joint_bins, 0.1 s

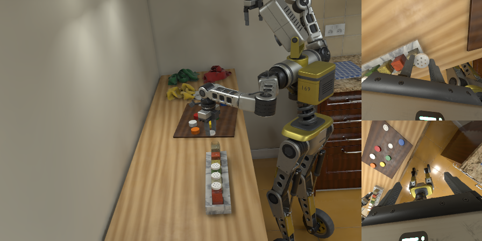R joints 155 9 -124 55 151 -115 39, 390 -103 519, 0 0 -100, 0 -100 0, 110. L joints 83 129 -79 123 -83 92 4, 166 511 155, 1 0 -100, 15 -99 0, 37. Torso joints 473. Base. Camera -936 1505 974, 72 -54 -45, -64 -75 -13

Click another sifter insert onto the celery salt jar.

128 128 128 128 128 128 128 255 128 134 125 127 127 126 121 3 128 128 128 128
